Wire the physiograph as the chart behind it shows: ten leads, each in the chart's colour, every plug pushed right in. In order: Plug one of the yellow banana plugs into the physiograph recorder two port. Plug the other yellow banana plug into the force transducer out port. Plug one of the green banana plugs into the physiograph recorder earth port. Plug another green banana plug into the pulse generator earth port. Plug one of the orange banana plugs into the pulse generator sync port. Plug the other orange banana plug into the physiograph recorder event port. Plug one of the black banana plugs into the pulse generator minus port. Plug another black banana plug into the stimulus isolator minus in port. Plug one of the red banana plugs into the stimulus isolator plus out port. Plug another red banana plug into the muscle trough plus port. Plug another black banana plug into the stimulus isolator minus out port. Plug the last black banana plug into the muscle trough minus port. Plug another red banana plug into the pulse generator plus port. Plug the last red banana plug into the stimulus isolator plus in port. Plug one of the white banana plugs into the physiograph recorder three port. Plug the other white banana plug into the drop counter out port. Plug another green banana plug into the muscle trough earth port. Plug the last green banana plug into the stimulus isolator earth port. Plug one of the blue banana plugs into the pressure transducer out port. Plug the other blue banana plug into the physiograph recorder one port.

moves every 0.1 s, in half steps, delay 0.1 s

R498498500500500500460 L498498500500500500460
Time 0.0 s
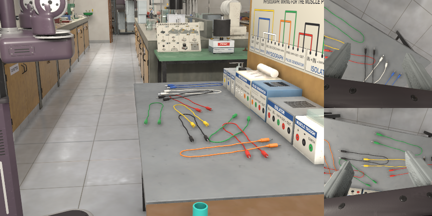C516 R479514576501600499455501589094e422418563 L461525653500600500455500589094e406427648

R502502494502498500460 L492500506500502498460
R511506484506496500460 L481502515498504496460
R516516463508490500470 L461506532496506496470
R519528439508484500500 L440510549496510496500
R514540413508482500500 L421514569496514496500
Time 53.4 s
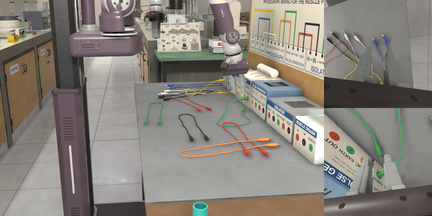C516 R580588615522597510409517538019e532471599 L492542743501598481533518593024e472434712

R514558505500486500500
R515564508500486498500
R513562507502490498500
R512550505502494498500
R508534503
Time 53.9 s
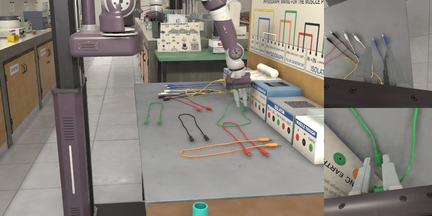C516 R583602617521597512406517529019e536487599 L492542743501598481533518593024e472434712

R504518502
R500508500
hold
R498502498500500500500
hold
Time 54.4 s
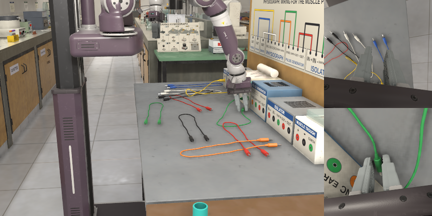C516 R584605617522597512406518529019e536490599 L492542743501598481533518593024e472435712

R498502498500500500481
hold
hold
hold
hold
R498502498
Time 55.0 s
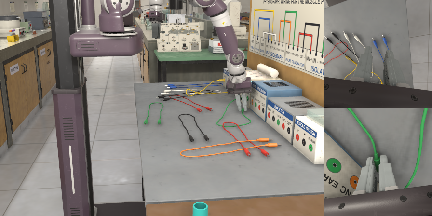C516 R584605617522597512406518529011e536490599 L492542743501598481533518593024e472435712

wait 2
R496494498502500502500
R494486497502500504500
R488468495503500506500
R479456492503502506500
R459456490501512510500
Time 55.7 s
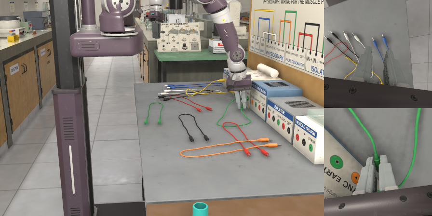C516 R582599616519597514406514530011e535484598 L492542743501598481533518593024e472434712

R439466490498528516500
R429478489496552518500
R429486487494574518500
R446484473492584515500
R472476457495586510500
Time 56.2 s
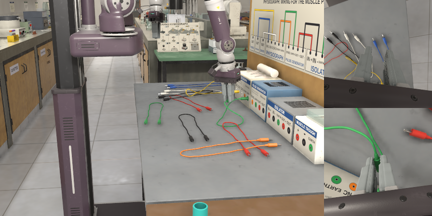C516 R566593613510599504431504572011e532473601 L492542743501598481533518593024e472435712

R507478450498586500500
R537486453501582492500
R557504469503564488500
R563518488505540488500
R556524499507520489500
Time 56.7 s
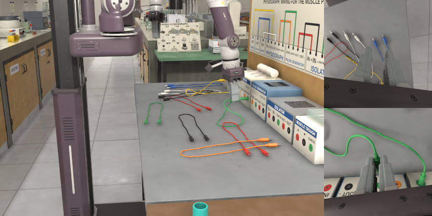C516 R577593604516599499488503599011e534475596 L492542743501598481533518593024e472435712

R544520502509506491500
R530514501507500493500
R518508500503498494500
hold
R500500500500500498500
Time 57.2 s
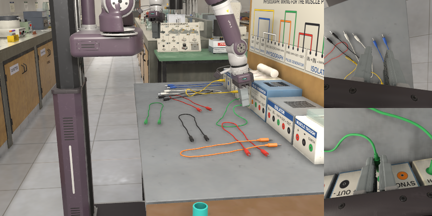C516 R583596605521598502489500599011e536480595 L492542743501598481533518593024e472434712

hold
R498498498
R500498498
R504500498
R510502501
R512500501
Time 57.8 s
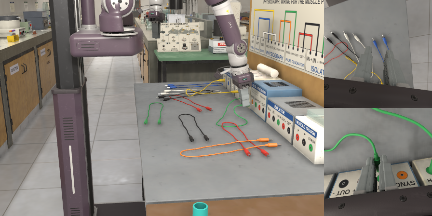C516 R584596605521598502490500599011e536481595 L492542743501598481533518593024e472435712

R514498501
R514498499
R518498500
R524498500
R524498502502500496500
